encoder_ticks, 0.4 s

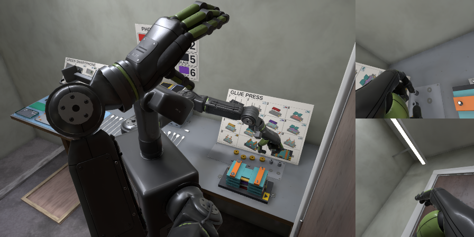R joints 51 140 51 91 -55 74 -140, 57 -200 771, 91 15 -39, 39 4 92, 96, tips 15 -12 123, 21 106 124, 4 106 125, -13 107 122, -28 104 102. L joints 87 26 -91 82 71 -54 28, 590 39 114, -1 0 -100, -84 55 1, 15, tips 17 -26 107, 17 -69 108, 6 -43 74, -10 -41 65, -21 -39 59. Torso joints 444. Base. Camera -174 -555 920, 38 74 -55, 87 -49 -4
2633,3638,2631,3083,1421,2884,457,96,15,-12,123,21,106,124,4,106,125,-13,107,122,-28,104,102,3037,2346,1012,2983,2861,1435,2372,15,17,-26,107,17,-69,108,6,-43,74,-10,-41,65,-21,-39,59,444,0,0,2048

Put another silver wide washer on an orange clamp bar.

2632,3638,2631,3081,1421,2884,456,96,15,-12,123,21,106,124,4,106,125,-13,107,122,-28,104,102,2957,2278,991,2857,2789,1510,2397,15,17,-26,107,17,-69,108,6,-43,74,-10,-40,66,-21,-39,59,443,0,0,2048
